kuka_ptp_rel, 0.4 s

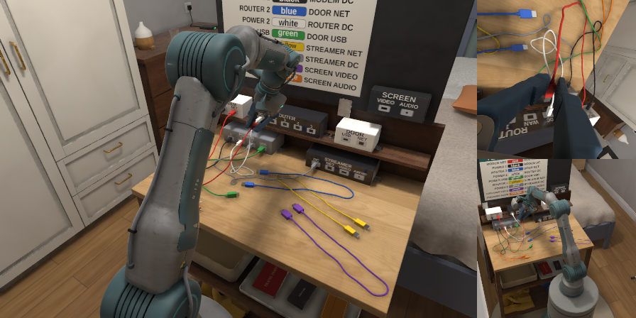R joints 2 31 80 27 67 -5, 663 83 164, 10 42 -90, 11 90 43, 14. Torso joints 22. Base. Camera -169 -275 645, 74 37 -56, 41 -91 -5

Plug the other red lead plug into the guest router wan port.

PTP_REL {A1 1.13, A2 8.21, A3 -10.85, A4 -0.43, A5 2.28, A6 1.24}
GRIP(8.6)
